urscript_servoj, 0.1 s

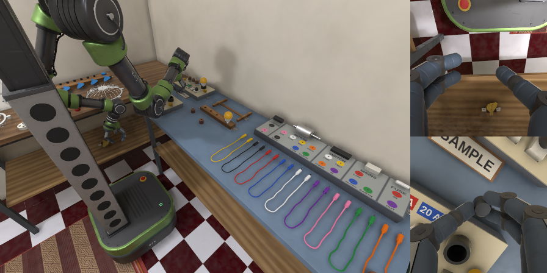R joints -31 19 95 37 -101 87, 523 107 871, 27 10 -96, 63 -77 10, 9, tips 0 -12 144, 12 14 147, -12 14 146. L joints -7 -39 104 0 -104 0, 104 220 619, 0 0 -100, -99 12 0, 40, tips 0 29 145, 12 -28 147, -12 -28 146. Torso joints 596. Base. Camera -31 -824 1413, 48 59 -65, 77 -64 0
servoj([-0.5412, 0.3241, 1.6535, 0.6437, -1.7630, 1.5132]) # right
rq_move(237) # right
set_thumb([0.000, -0.012, 0.144]) # right
set_index([0.012, 0.014, 0.147]) # right
set_middle([-0.012, 0.014, 0.146]) # right
servoj([-0.1142, -0.6819, 1.8101, -0.0030, -1.8172, -0.0075]) # left
rq_move(174) # left
set_thumb([0.000, 0.029, 0.145]) # left
set_index([0.012, -0.028, 0.147]) # left
set_middle([-0.012, -0.028, 0.146]) # left
set_torso([0.596])
set_base([0.000, 0.000, 0.0000])

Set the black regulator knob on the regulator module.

servoj([-0.5491, 0.1664, 1.8576, 0.5777, -1.7643, 1.0196]) # right
rq_move(255) # right
set_thumb([0.000, 0.018, 0.127]) # right
set_index([0.012, -0.014, 0.132]) # right
set_middle([-0.012, -0.010, 0.133]) # right
servoj([-0.1128, -0.6812, 1.8097, -0.0039, -1.8176, -0.0087]) # left
set_base([0.000, 0.000, 0.0004])
